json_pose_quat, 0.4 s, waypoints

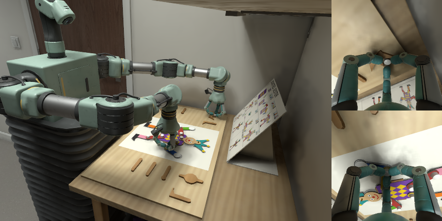R 462 88 22, 0 0 -100, -71 71 0, 10, tips 0 -12 131, 12 6 132, -12 7 132. L 600 498 17, 0 0 -100, 12 99 0, 20, tips 0 18 133, 16 -9 132, -16 -9 132. Base. Camera 703 -594 547, -32 84 -44, 93 37 4
{"right": {"position": [0.462, 0.088, 0.022], "rotation": [0.002, -0.383, 0.924, 0.001], "gripper": 0.010, "thumb": [0.000, -0.012, 0.131], "index": [0.012, 0.006, 0.132], "middle": [-0.012, 0.007, 0.132]}, "left": {"position": [0.600, 0.498, 0.017], "rotation": [0.001, 0.058, 0.998, 0.000], "gripper": 0.020, "thumb": [0.000, 0.018, 0.133], "index": [0.016, -0.009, 0.132], "middle": [-0.016, -0.009, 0.132]}, "base": [0.000, 0.000, 0.000]}

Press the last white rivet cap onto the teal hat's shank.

{"right": {"position": [0.462, 0.088, 0.010], "rotation": [-0.002, -0.384, 0.923, -0.001], "gripper": 0.000, "thumb": [0.000, 0.004, 0.119], "index": [-0.010, -0.006, 0.112], "middle": [0.010, -0.006, 0.112]}, "left": {"position": [0.602, 0.499, 0.016], "rotation": [0.000, 0.058, 0.998, 0.000], "index": [0.016, -0.009, 0.133], "middle": [-0.016, -0.009, 0.133]}}
